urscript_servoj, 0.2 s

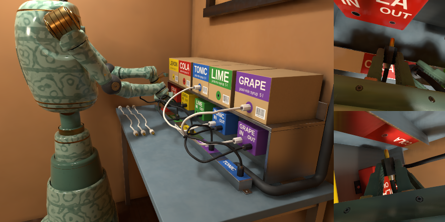R joints 32 -13 -16 53 59 -52 131, 560 90 893, 42 73 -54, -87 50 0, 20. L joints 38 16 -46 79 37 -82 65, 576 144 898, 53 1 -85, 0 -100 -1, 20. Torso joints 439. Base. Camera 127 -1250 1253, 29 91 -28, 95 -31 -1
servoj([0.5499, -0.2278, -0.2838, 0.9181, 1.0334, -0.9074, 2.2806]) # right
rq_move(209) # right
servoj([0.6572, 0.2834, -0.8031, 1.3710, 0.6514, -1.4390, 1.1382]) # left
rq_move(209) # left
set_torso([0.439])
set_base([0.000, 0.000, 0.0000])

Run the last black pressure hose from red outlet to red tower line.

servoj([0.5497, -0.2277, -0.2840, 0.9189, 1.0325, -0.9079, 2.2820]) # right
rq_move(255) # right
servoj([0.6582, 0.2828, -0.8026, 1.3708, 0.6516, -1.4404, 1.1383]) # left
rq_move(255) # left
set_base([0.000, 0.000, 0.0001])
